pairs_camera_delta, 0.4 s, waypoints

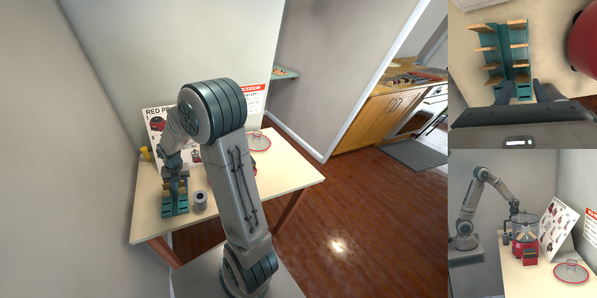R -204 168 699, -1 75 66, 98 -14 17, 44. Base. Camera 684, 0 -75 -66

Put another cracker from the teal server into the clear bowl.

position x=+0 y=+17 z=+14 rotation rx=-0.5 ry=+0.0 rz=+0.0 | base forward=+0 left=+0 turn_left=+0.0
